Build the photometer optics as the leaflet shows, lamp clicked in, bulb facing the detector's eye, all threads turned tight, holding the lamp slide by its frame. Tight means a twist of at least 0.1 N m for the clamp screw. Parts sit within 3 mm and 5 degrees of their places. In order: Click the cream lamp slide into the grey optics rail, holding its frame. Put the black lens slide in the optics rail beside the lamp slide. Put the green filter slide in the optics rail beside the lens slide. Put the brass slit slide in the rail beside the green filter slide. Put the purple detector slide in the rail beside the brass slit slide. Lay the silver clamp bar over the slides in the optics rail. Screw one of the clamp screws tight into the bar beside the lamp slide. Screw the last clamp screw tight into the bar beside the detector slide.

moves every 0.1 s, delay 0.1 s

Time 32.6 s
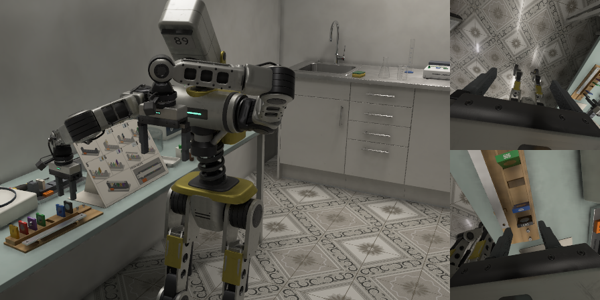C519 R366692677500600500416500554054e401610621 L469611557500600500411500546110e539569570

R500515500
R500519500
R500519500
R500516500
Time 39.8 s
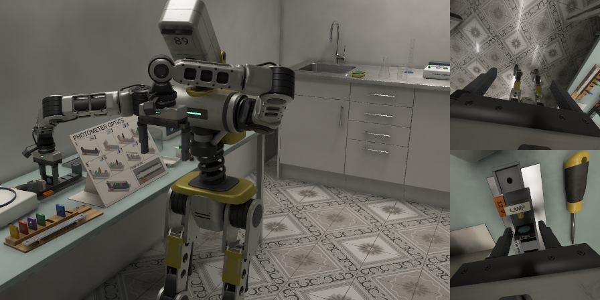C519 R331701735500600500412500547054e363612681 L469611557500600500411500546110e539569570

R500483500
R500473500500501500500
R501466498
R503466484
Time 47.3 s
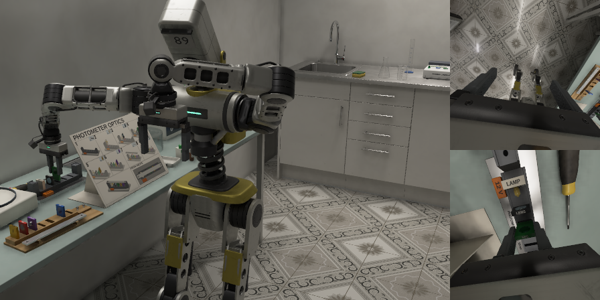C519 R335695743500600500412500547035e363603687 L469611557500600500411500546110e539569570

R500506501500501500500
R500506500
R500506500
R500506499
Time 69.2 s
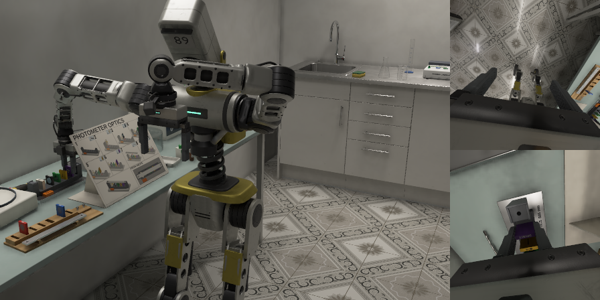C519 R344700759500600500588500452035e367597710 L469611557500600500411500546110e539569570

R500504500
R500504500
hold
hold
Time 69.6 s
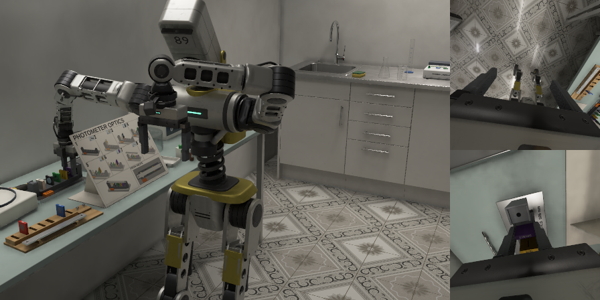C519 R344701759500600501588500452035e367598711 L469611557500600500411500546110e539569570

hold
R500501500
hold
hold
hold
R500500500
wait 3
R500500500500500500510
R500500500500500500509
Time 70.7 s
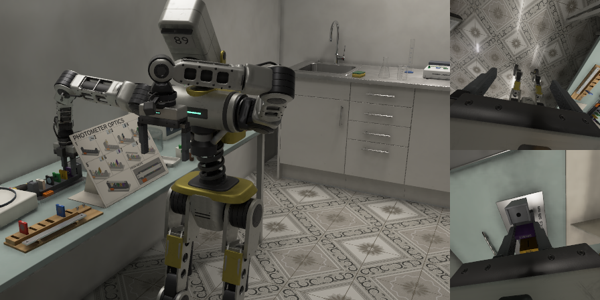C519 R344701759500600500588500452035e367597710 L469611557500600500411500546110e539569570

hold
hold
R500498500
R500490500
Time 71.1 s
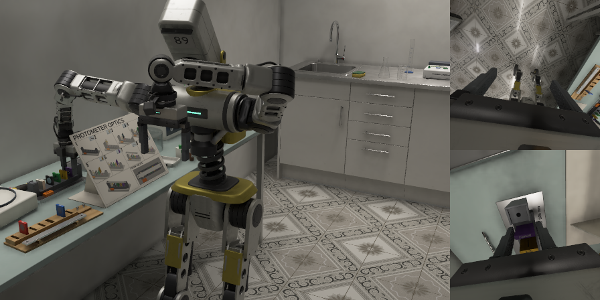C519 R344701759500600500588500452044e367597710 L469611557500600500411500546110e539569570

R500480500
R499468499
R500459499
R500450499
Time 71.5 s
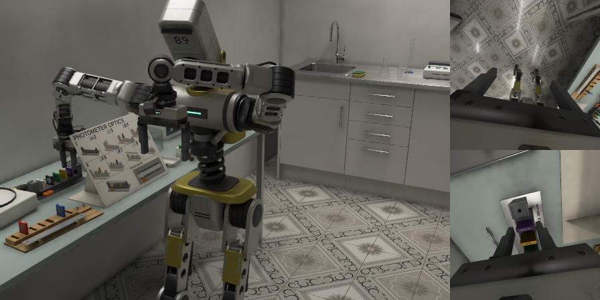C519 R344693759500600501588500452044e367593707 L469611557500600500411500546110e539569570

R502447494
R505456476499501500500
R506470457
R503485444500501500500
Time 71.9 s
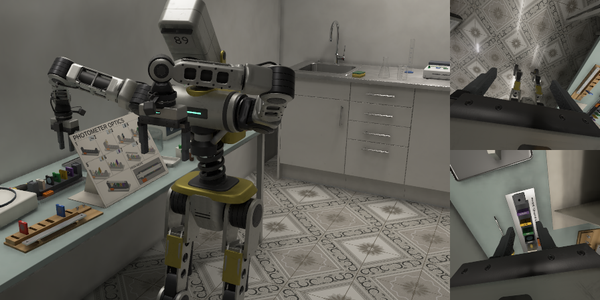C519 R345672755500600500588500452044e367582696 L469611558500600500411500546110e539569570

R497495440
R488500440500501499500
R479501441
R474501443e506504462
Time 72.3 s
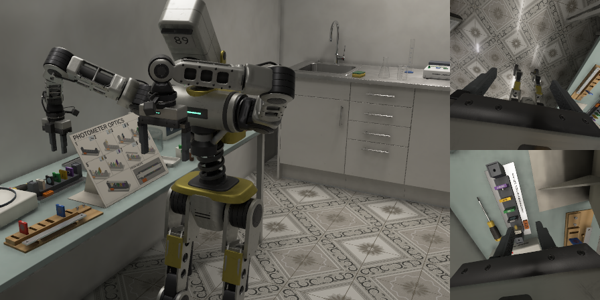C519 R343668730499600500587501451044e371573677 L469611557500600500411500546110e539569570

R473500444499501500500e506508464
R475500442e508507466
R481500441500501500500
R496500441500501500500
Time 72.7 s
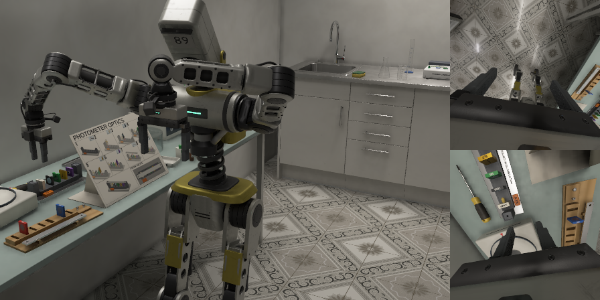C519 R332668706500600500586500450044e374575661 L469611557500600500411500546110e539569570

R513500443
R530499448
R540499453499501500500
R544500456
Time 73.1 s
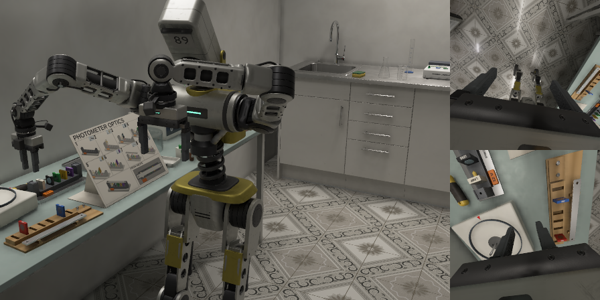C519 R336669682500600501586500449044e384573645 L469611557500600500411500546110e539569570

R545501457500501500500
R545502457500501500500
R543506458
R537517464
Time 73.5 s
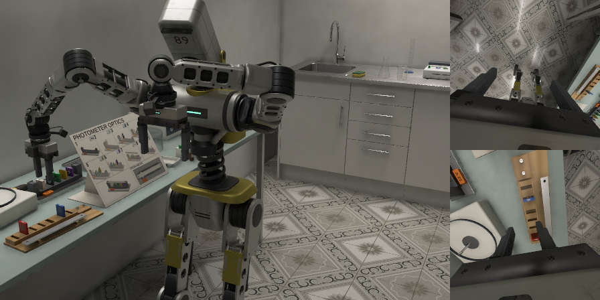C519 R355669663499600500585501447044e401567633 L469611557500600500411500546110e539569570

R528529473
R515537486500501499500
R505537495e489527491
R500532500e492530489
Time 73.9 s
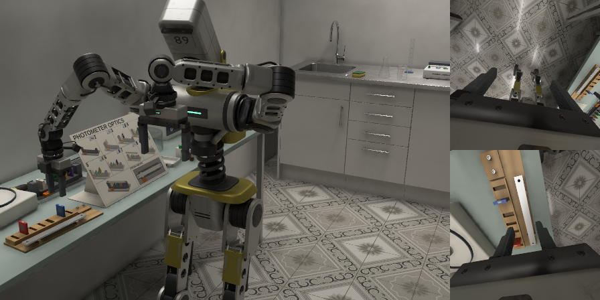C519 R367680651500600501585500447044e409572626 L469611557500600500411500546110e539569570

R500525500e496528490
R500514500e498517494
hold
hold
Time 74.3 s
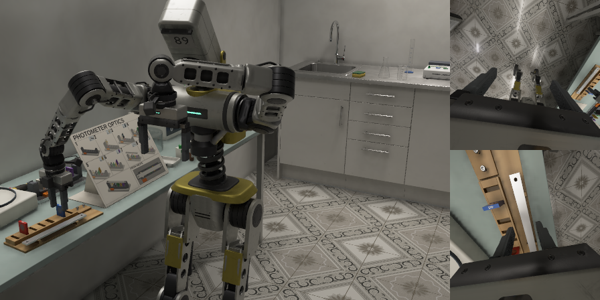C519 R367690651500600500584500447044e406582622 L469611557500600500411500546110e539569570

hold
R500510499e500513496
R500520499e501525492
R500526500e503532490
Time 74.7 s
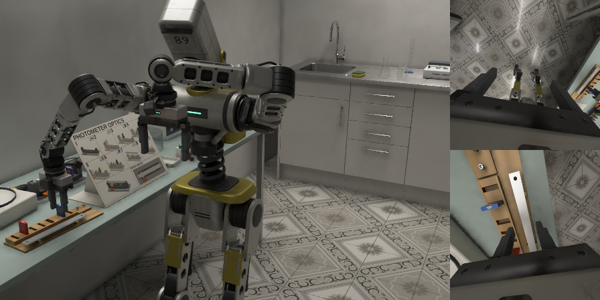C519 R367693651500600500585500447044e406584621 L469611557500600500411500546110e539569570

R500525500e503533492
R500523500e501527495
R500521500e502523496
R500517500e501520498
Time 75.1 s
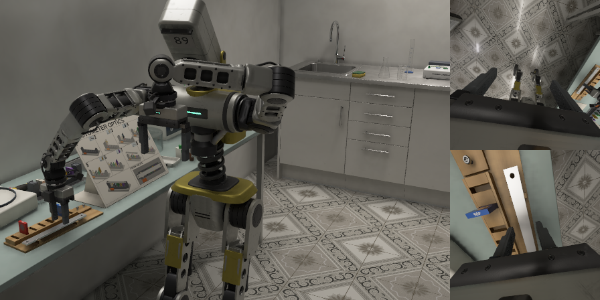C519 R367703651500600500585500447044e407597618 L469611557500600500411500546110e539569570

R500512500e504516497
R500506500
hold
hold
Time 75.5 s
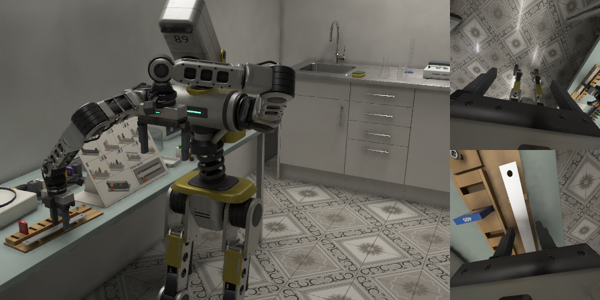C519 R367708651500600500585500447044e408604617 L469611557500600500411500546110e539568570

hold
R500499500499500500460
R500500500499500500460
R500500500500500500460
R500500500500500500490
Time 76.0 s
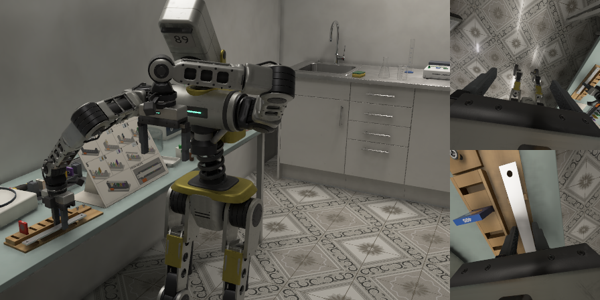C519 R367708651500600499585500447023e408604617 L469611557500600500411500546110e539568570

R500499500500500500490
R500493500500500500490
R500485500
R500475500
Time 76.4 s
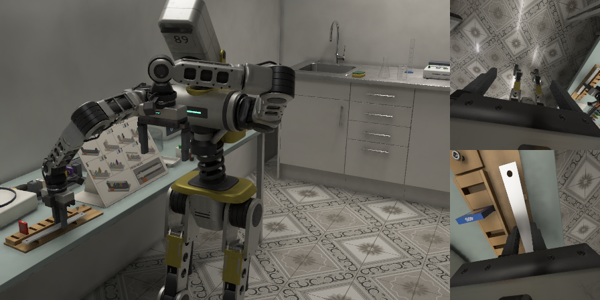C519 R367706651500600499584500446023e408603617 L469611557500600500411500546110e539568570

R499467500
R499457501501500501500
R496450503
R488447511501499501500
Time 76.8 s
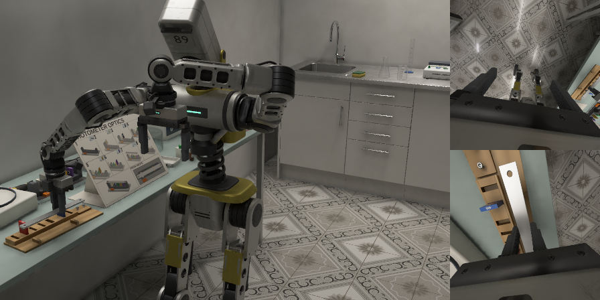C519 R366690651499600500585501447023e412594616 L469611557500600500411500546110e539568570

R478449521500499502500e492470512
R468460532500499502500e475478517
R460472539501499502500e463489521
R455485542e455498524
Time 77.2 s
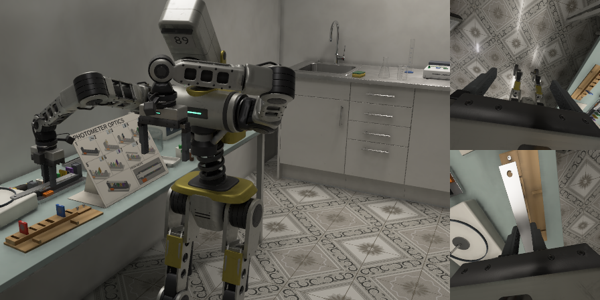C519 R356671661497600501585503448023e410582621 L469611557500600500411500546110e539569570

R454494544501499502500
R453498546501499503500
R455499547501499503500
R464500551501499503500
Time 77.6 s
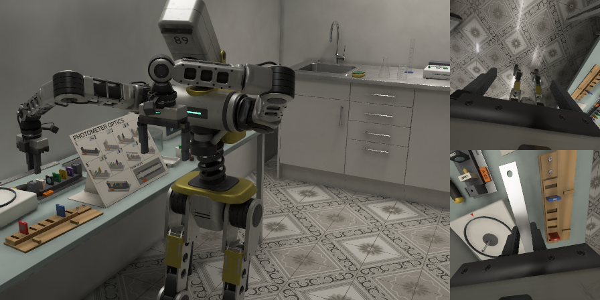C519 R337668681494600502586506449023e390583633 L469611557500600500411500546110e539569570

R477500556501499503500
R496500560501499503500
R512499560501499503500
R522500560502500503500
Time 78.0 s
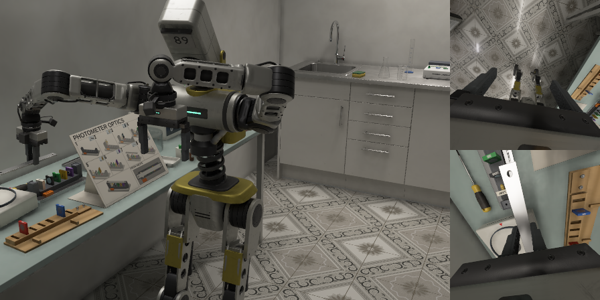C519 R330668705491600503586509451023e376585649 L469611557500600500411500546110e539569570

R522500559502500502500
R514500561501499502500
R506502561
R499515553501499502500
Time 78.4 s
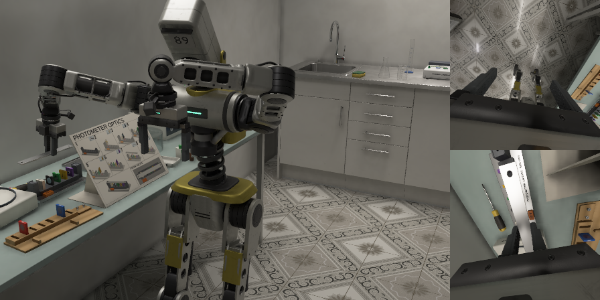C519 R338668731488599504587513452023e369583664 L469611557500600500411500546110e539569570

R495528542
R495537526
R497538513501500501500
R498534504
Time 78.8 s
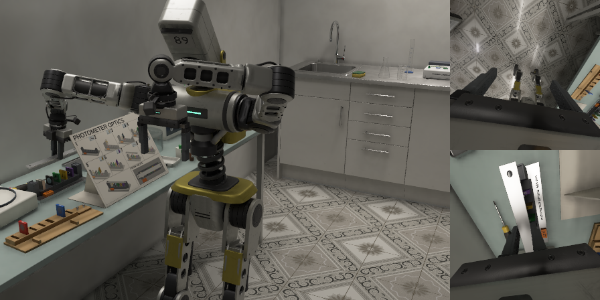C519 R337681746486599505587514452023e364590682 L469611558500600500411500546110e539569570

R499526501
R500514499
R500505499
hold
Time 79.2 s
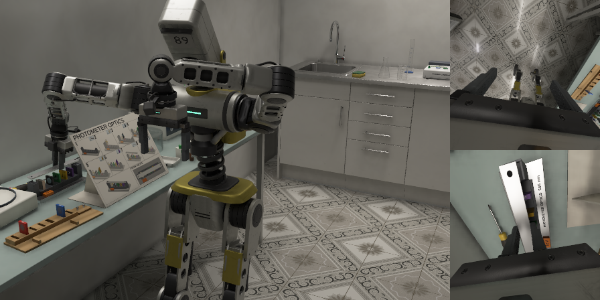C519 R337690747486599506587515452023e364594688 L469611557500600500411500546110e539569570

hold
R500503500
R500506500
R500507500
R501506500
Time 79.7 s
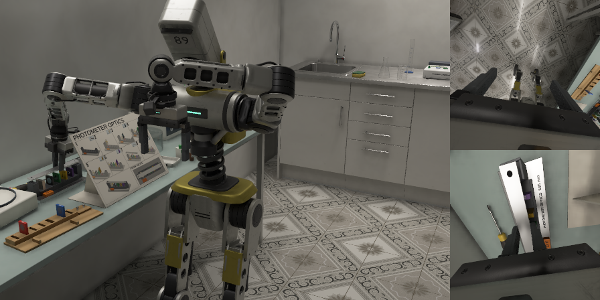C519 R337692747486599506587515452023e363595688 L469611557500600500411500546110e539569570

R501504502
R502501503
R501500502
R501500501501500500500
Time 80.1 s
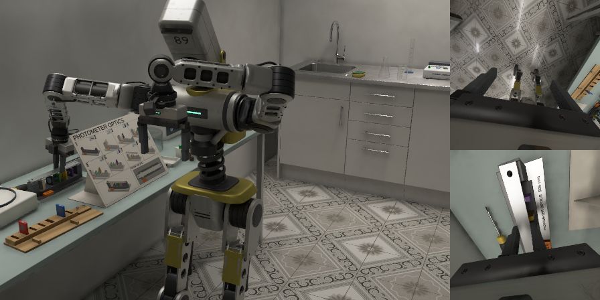C519 R337693747486599506587515452023e363596690 L469611557500600500411500546110e539569570

R501501501502500500500
R501501501502500499500
R502500500
R503500499
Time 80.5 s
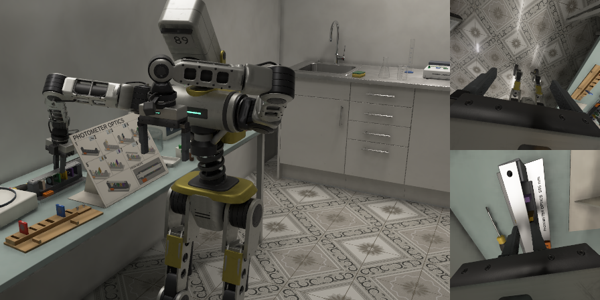C519 R337694747486599507587516453023e363596689 L469611557500600500411500546110e539569570

R503501499498500496500
R503502499496500492500
R502502499495500490500
R502503499495500491500
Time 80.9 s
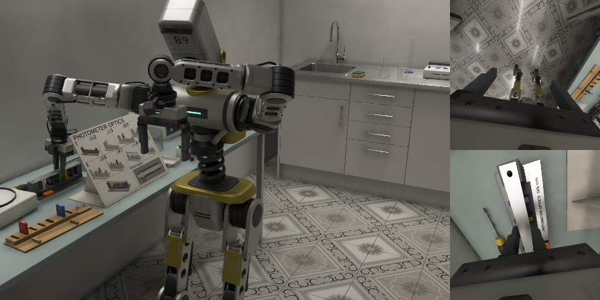C519 R338694747491599505587510452023e363597690 L469611557500600500411500546110e539569570

R501503499497500494500
R500502499
hold
R499501499
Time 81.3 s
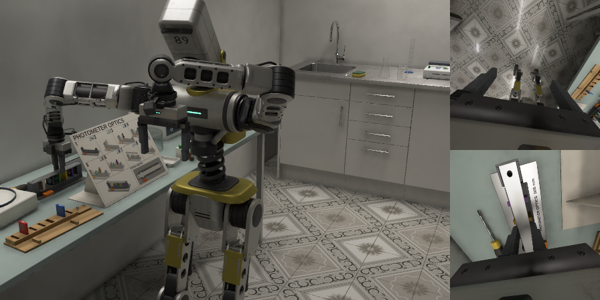C519 R338695747500600500588500452023e363600693 L469611557500600500411500546110e539569570

hold
hold
R500496500
R500490500
R499489499501500505500
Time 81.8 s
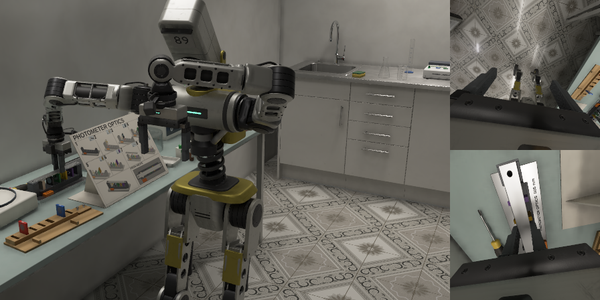C519 R338693747500600500588500452023e363600692 L469611557500600500411500546110e539569570

R498491499501500509500
R497492499501500511500
R497493499501500510500
R498496499501500507500
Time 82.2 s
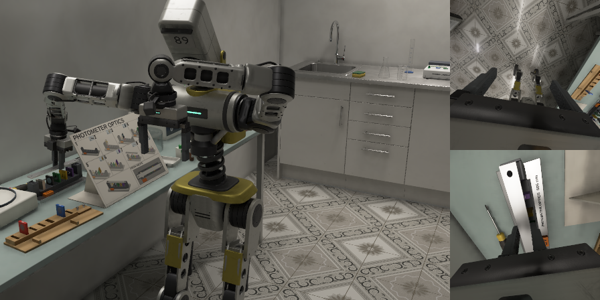C519 R337690747487599502587512452023e363595690 L469611557500600500411500546110e539569570

hold
hold
hold
R500504500
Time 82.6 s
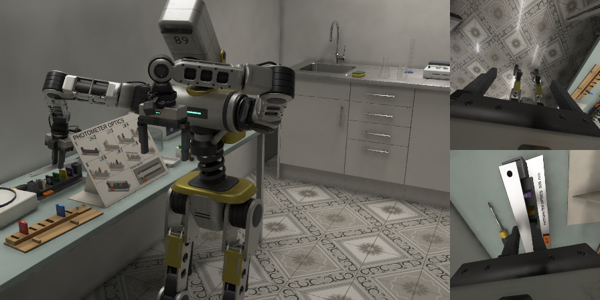C519 R336689747483599503586516452023e364593689 L469611557500600500411500546110e539569570

R500507500499501500500
R500509500
R500508501500500500500
R501504503
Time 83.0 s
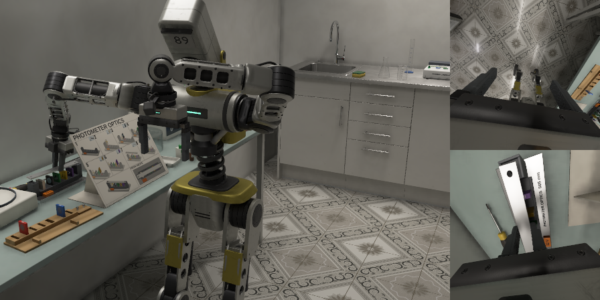C519 R336692747483599502586515452023e364594690 L469611557500600500411500546110e539569570

R503501505
R503502504501500499500
R501503502502500498500
R501503502503500498500
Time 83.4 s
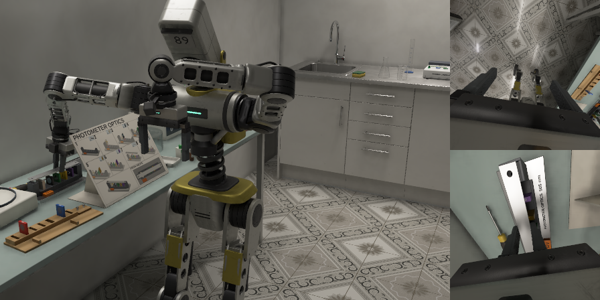C519 R337693747484599504587516452023e364595691 L469611557500600500411500546110e539569570

R502503502503500499500
R504502501503500499500
R506501499501500499500
R505501499498500496500
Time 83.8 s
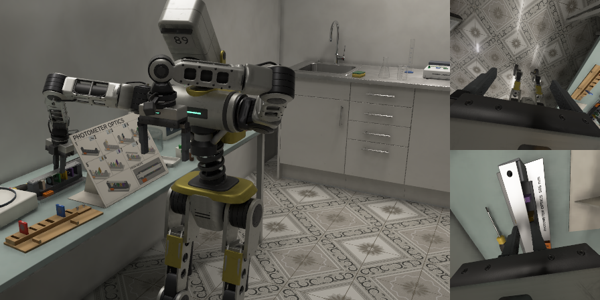C519 R337694747486599507587516453023e363595690 L469611557500600500411500546110e539569570

R504501499496500492500
R503502499495500490500
R503503499495500490500
R501502499
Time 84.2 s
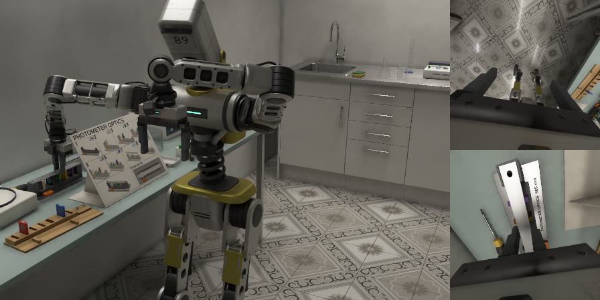C519 R338694747496600501588504452023e363598691 L469611557500600500411500546110e539569570

R499502499499500497500
hold
hold
hold
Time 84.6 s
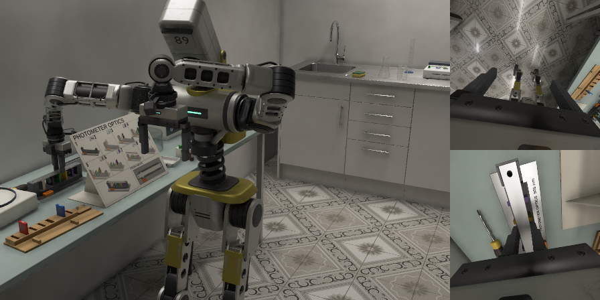C519 R338695747500600499588500452023e363600693 L469611557500600500411500546110e539569570

R500500500500500500500
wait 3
R499501500500500500510
R499501500500500500509
hold
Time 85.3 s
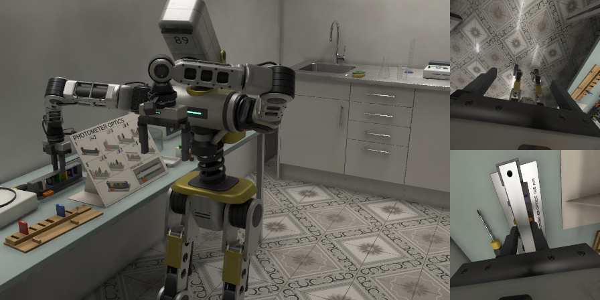C519 R337695747500600499588500452032e363600693 L469611557500600500411500546110e539569570

hold
R500496500
R500487500
R500477499
R500467499501500500500
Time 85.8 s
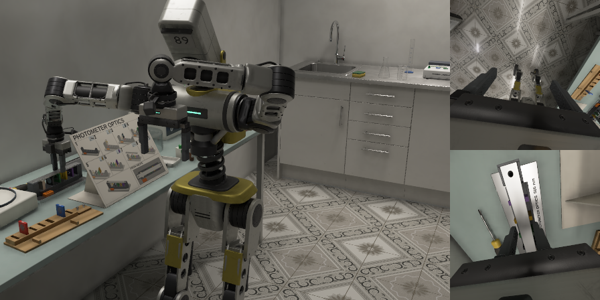C519 R337692747500600499588500452032e363599692 L469611557500600500411500546110e539569570

R500458499
R500449500
R500443500499501500500
R500440500
